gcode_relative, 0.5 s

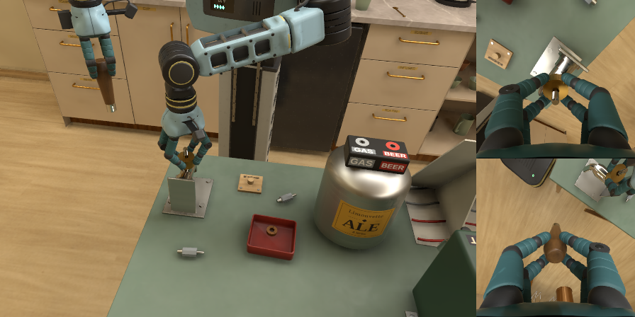R 474 -205 1108, 0 0 -100, 79 62 0, 11, tips 19 -14 130, 19 13 130, -19 12 130, -19 -13 130. L 524 -7 952, 0 0 -100, 68 -73 -1, 16, tips 19 16 130, 19 -17 131, -19 -14 130, -19 14 130. Camera 1074 232 1464, -74 -16 -65, -25 97 4

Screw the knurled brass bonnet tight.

T1 G91 G1 X0.0 Y0.0 Z0.0 A0.0 B0.0 C0.0 S0.3
T2 G91 G1 X-0.2 Y0.3 Z-0.1 A-0.1 B0.1 C-60.0 S1.9
